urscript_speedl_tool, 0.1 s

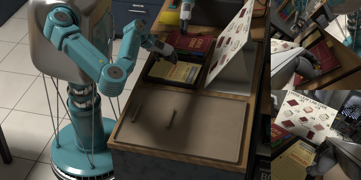R 75 1040 1471, 12 94 31, 93 0 -36, 37, tips 15 11 124, 15 82 126, 6 43 74. L 180 1098 1806, -1 100 1, 13 -1 99, 15, tips 15 -33 124, 24 -62 126, 6 -64 125. Base. Camera 1143, -3 63 78, 100 5 0

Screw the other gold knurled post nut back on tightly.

speedl(in_tool([0.000, 0.000, 0.000, 0.00, 0.00, 0.00]), a=5) # right
rq_move(158) # right
set_thumb([0.000, 0.000, 0.000]) # right
set_index([0.000, 0.000, 0.000]) # right
set_middle([0.000, 0.000, 0.000]) # right
speedl(in_tool([-0.004, -0.006, -0.001, 0.06, -0.06, 0.36]), a=5) # left
rq_move(255) # left
set_thumb([0.000, -0.051, -0.020]) # left
set_index([0.000, 0.035, -0.007]) # left
set_middle([0.000, 0.025, -0.002]) # left
set_base([0.000, 0.000, 0.00])
